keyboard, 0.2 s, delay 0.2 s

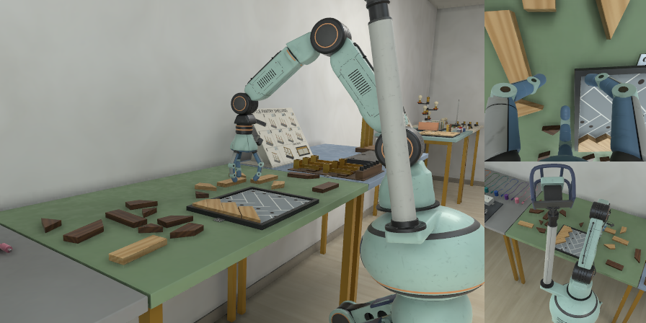R 8 280 1324, 0 100 -1, 35 0 -94, 69, tips 0 -42 147, 37 22 147, -37 21 147. Base. Camera 1130, 0 17 99, 100 -2 0

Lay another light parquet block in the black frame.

> a5 f1 w55 e13
